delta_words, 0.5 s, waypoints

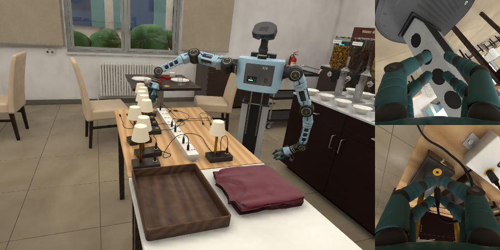R -246 572 2004, -21 94 -27, 80 1 -60, 4, tips 18 -10 131, 19 10 131, -19 11 131, -19 -11 131. L 776 957 1929, -69 63 34, -71 -53 -45, 17, tips 19 17 131, 19 -17 131, -19 -16 131, -19 17 131. Base. Camera 1465, 2 36 93, 100 -7 0

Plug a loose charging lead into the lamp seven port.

R right 0i500500500m500474486r500524487 L right 0 open 1t500500499i500499499m500500500r500500500 B500500500
